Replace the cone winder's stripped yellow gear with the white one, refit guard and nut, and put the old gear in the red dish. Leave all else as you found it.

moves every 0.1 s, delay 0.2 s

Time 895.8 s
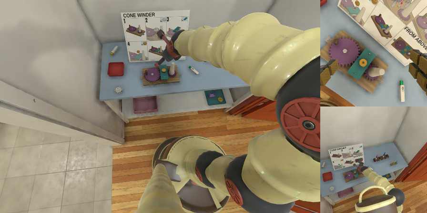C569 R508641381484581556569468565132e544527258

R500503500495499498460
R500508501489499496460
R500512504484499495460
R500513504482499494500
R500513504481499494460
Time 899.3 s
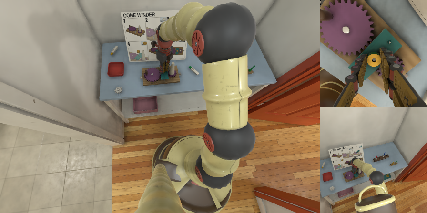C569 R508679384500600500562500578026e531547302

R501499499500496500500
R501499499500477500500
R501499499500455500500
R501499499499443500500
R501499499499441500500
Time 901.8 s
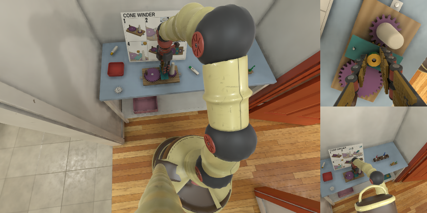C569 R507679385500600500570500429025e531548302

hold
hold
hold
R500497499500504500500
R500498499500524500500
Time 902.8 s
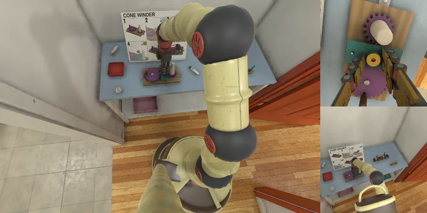C569 R508679384500600500514500401036e531548302

R501498499501559500500
R500498499500559500500
R500498499500559500500
R501498499500559500500
R501498499500559500500
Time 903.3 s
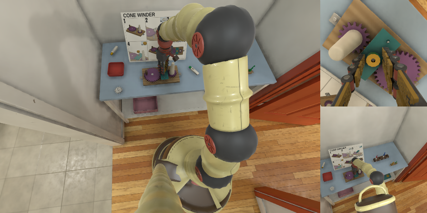C569 R508679384500600500420500440036e531548302

R501498499500559500500
R500498499500559500500
R500498499500559500500
R500498499500559500500
R501498498500559500500
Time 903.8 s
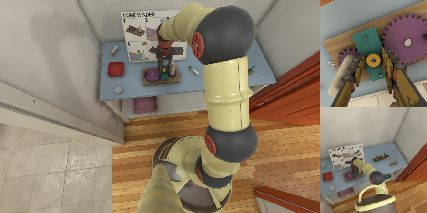C569 R508679384500600500405500532036e531548302

R501498498500559500500
R501498499500559500500
R501498499500559500500
R501499499500559499500
R500498499501559499500
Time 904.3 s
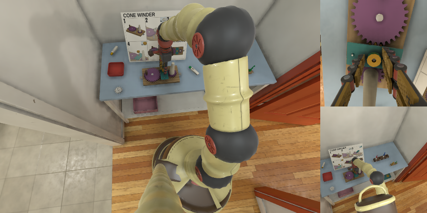C569 R508679384499600499493501600036e531548302

R500498499501555500500
R500498499501535500500
R501498499500513500500
hold
hold
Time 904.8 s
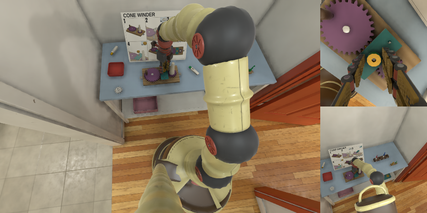C569 R508679384500600500563500578036e531548302

hold
R501498499500500500465
hold
hold
hold
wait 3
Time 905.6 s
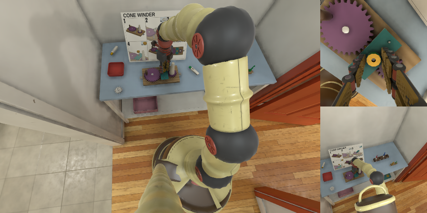C569 R508679384500600500562500578030e531548302

hold
hold
hold
R501498499500496500500
R501498499500476500500
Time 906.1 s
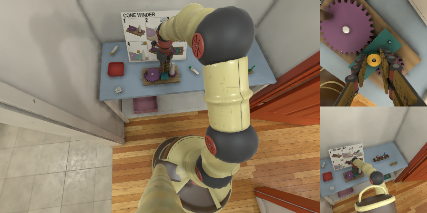C569 R508679384500600500562500578025e531548302

R501498499500455501500
R501498499500443501500
R501498499500441500500
R500498499500441500500
R500498499500441500500
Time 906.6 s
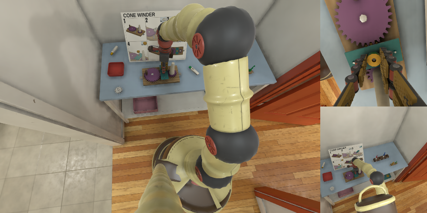C569 R508679384500600500502500600025e531548302

R500498499500441500500
R500498499500441500500
R500498499500441500500
R500498499499441500500
R500498499499441500500
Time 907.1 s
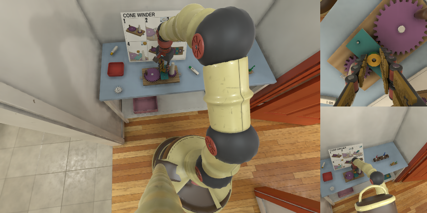C569 R508678384500600500409500541025e531549301

R500498499500441500500
R500498498500441500500
R500498498500441500500
R500498498500441500500
R500498498499441500500
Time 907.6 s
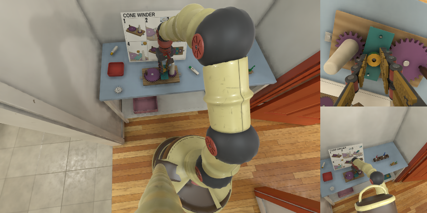C569 R508678384500600500420500439025e531549301

R500498498499441500500
R500498498500441500500
R500498498500441500500
R501498498499441500500
R501498498499441500500
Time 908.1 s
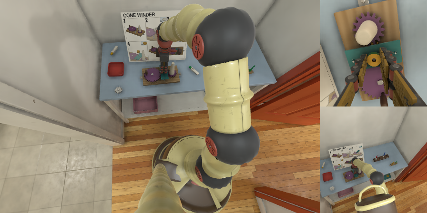C569 R508678385500600501515501401025e531549301

R501498498499444500510
R501498498499464500500
Re498497508
Re498497508
R501499498500500500500
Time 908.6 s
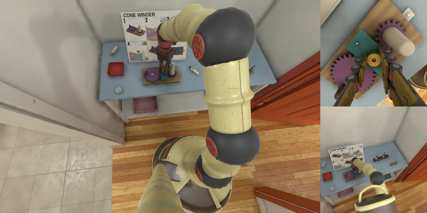C569 R508678384500600500578500438026e531548301

R501499499500500500500
R501498499500504500500
R500498500500524500500
R500498499500546500500
R500498499500557500500
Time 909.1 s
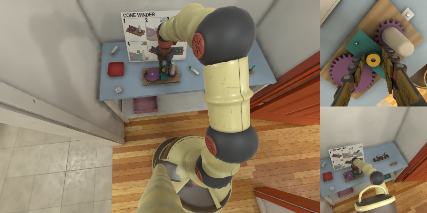C569 R508678384500600500569500428036e531548302

R501498499500559500500
R501498499500559500500
R501498499500559500500
R501498499500559500500
R501498499500559499500
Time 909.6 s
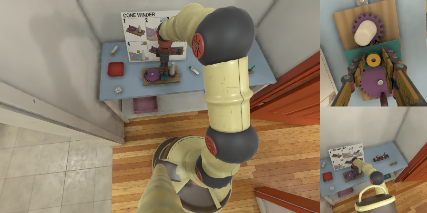C569 R508678385500600500472500404036e531548302

R501498499500559499500
R500499499500559500500
R500498499501559500500
R501498499501559500500
R501498498500559500500
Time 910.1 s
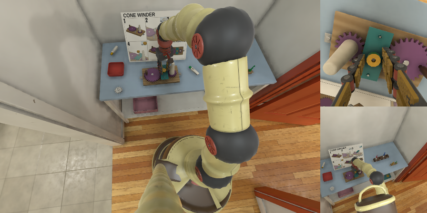C569 R508678385500600500402500479036e531549302

R501499498500559500500
R500498499500559500500
R500498499500559500500
R500498499500559500500
R501498499501558500500
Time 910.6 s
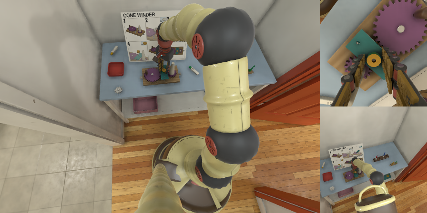C569 R508678384500600499435501576036e531549302

R501498499501558500500
R501498499500559500500
R500498499500559500500
R500498499501555500500
R500498499501535500500
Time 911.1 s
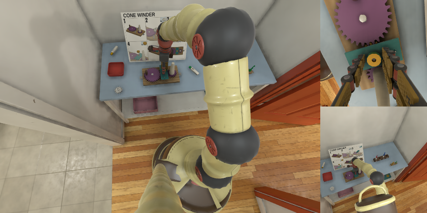C569 R508678384500600499535501594036e531549302

R501498499500514500500
hold
Re497496507
hold
Re498497506
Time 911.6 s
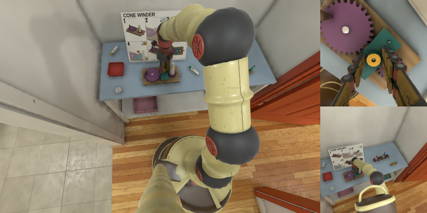C569 R508678384500600500563500578036e531549302

hold
hold
R500498499500500500465
Re498498506
hold
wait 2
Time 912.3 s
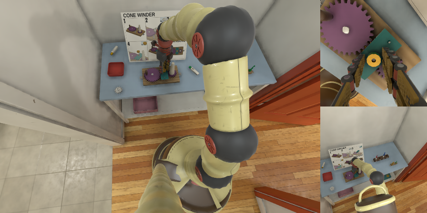C569 R508678385500600500563500578036e531548302

R501498498
hold
hold
hold
hold
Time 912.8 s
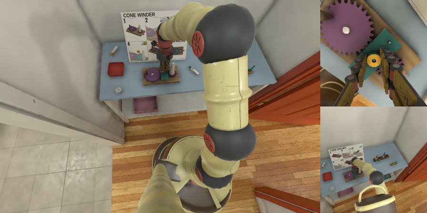C569 R508678384500600500563500578026e531548302

R501498499500496500500
R501498499500476500500
R501498499500455500500
R502498499500443500500
R501498499500441500500
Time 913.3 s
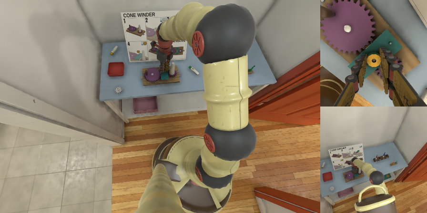C569 R508678384500600500543500590025e531548302

R501498499500441500500
R501498499500441500500
R501498499500441500500
R501498499499441500500
R501498499499441500500
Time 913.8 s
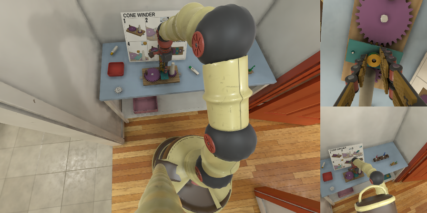C569 R508678384500600500442500581025e531548302

R501498499500441500500
R500498499500441500500
R500498499500441500500
R500498499500441500500
R500498499500441500500
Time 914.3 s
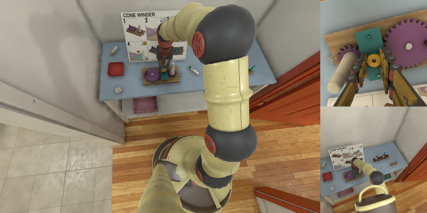C569 R508678384500600500401500488025e531548302

R500498499499441500500
R500498499499441500500
R500498498500441500500
R500498498500441501500
R500498498500441500500
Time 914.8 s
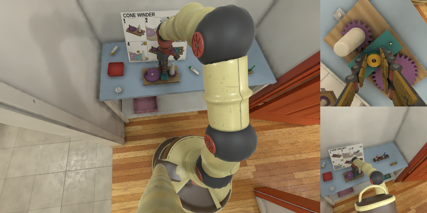C569 R508678384501600500463500407025e531548302

R500498498500441500500
R500498498499441500500
R500498498499445500510
R501498498500464500500
hold
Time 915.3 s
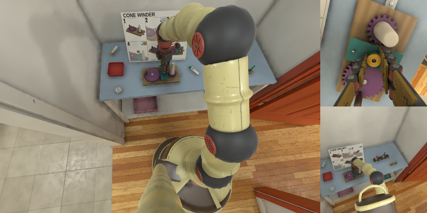C569 R508678385500600501563500422025e531548301

R501498498499498500500
Re498499507
hold
R501499499500504500500
R501498499500524500500
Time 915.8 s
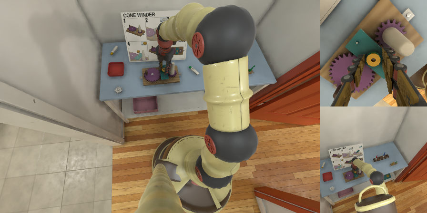C569 R508678384500600500578500438035e531548302

R500497499501546500500
R500498499501557500500
R501498498500558500500
R501498499500559500500
R501498499500559500500
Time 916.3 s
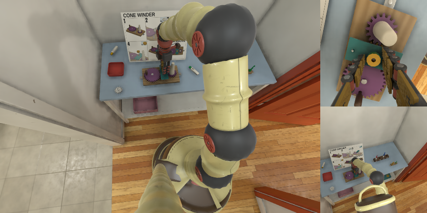C569 R508678384500600500524500403035e531548302

R500499499500559500500
R501498499500559500500
R501498499500559500500
R501498499500559500500
R500499499500559500500
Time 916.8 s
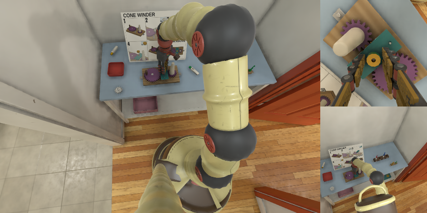C569 R508678384500600500427500432035e531548302

R500499499500559500500
R500498498500559500500
R501498499501559500500
R501498499501559500500
R501498499500559500500
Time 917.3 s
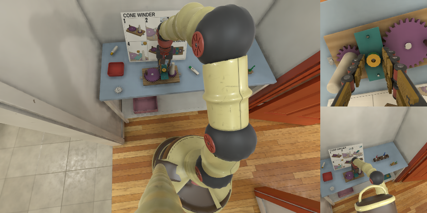C569 R508678384500600499405500532035e531548302

R501497499500559500500
R500498499500559500500
R500498499500559500500
R500498499500559500500
R501498499500559500500
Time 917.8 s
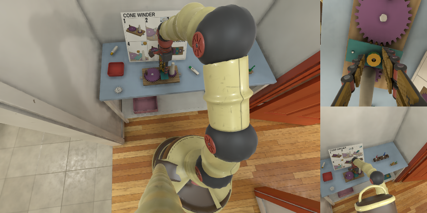C569 R508678384500600500483500599035e531548302

R501498499500555500500
R501498499501535500500
Re497500506
R500498498500502500500
hold
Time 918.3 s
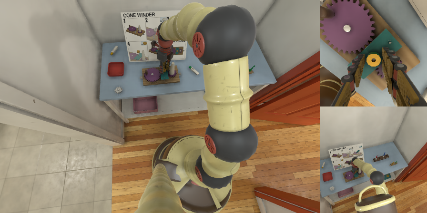C569 R508678384500600500562500578035e531548302

hold
hold
R501498499
R501498500
hold
hold
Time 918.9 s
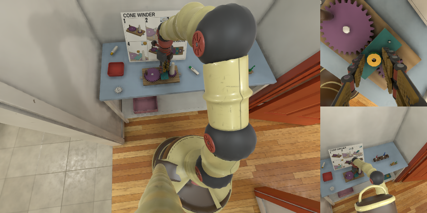C569 R508678384500600500563500578035e531548302

hold
R501498499500500500465
hold
hold
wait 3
R501498500
